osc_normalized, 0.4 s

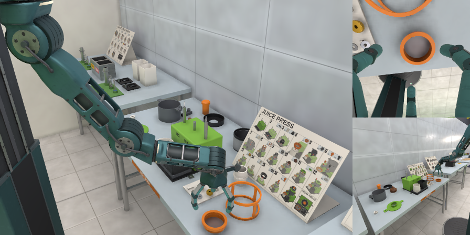R 524 111 105, -1 0 -100, -5 -100 0, 110, tips 0 -64 153, 55 32 152, -55 32 152. Base. Camera 497 -694 860, -10 88 -46, 99 10 -2

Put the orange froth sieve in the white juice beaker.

[0.044, -0.078, -0.019, 0.001, -0.005, -0.015, -0.49, 0.000, 0.000, 0.000, 0.000, 0.000, 0.000, 0.000, 0.000, 0.000, 0.000, 0.000, 0.000]
